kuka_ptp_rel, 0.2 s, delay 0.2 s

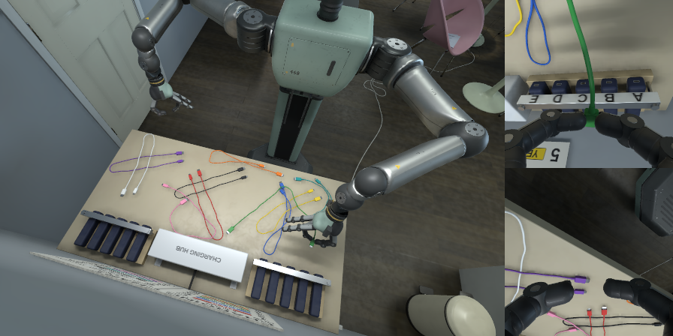R joints 82 119 -92 117 -70 9 -42, 264 -561 135, 19 16 -97, -64 77 0, 25, tips 0 -22 129, 23 102 129, 0 20 131, -23 99 132. L joints 94 37 -100 95 -62 -13 45, 657 147 163, 41 -14 -90, 21 98 -6, 7, tips 0 14 129, 23 -103 129, 0 -10 130, -23 -104 128. Torso joints 771. Base. Camera 858 -48 966, -46 -8 -89, -26 96 5

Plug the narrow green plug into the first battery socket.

R: GRIP(24.4)
L: PTP_REL {A1 -4.76, A2 -0.32, A3 -1.17, A4 -4.97, A5 5.37, A6 -2.29, A7 -2.39}
L: GRIP(0.0)
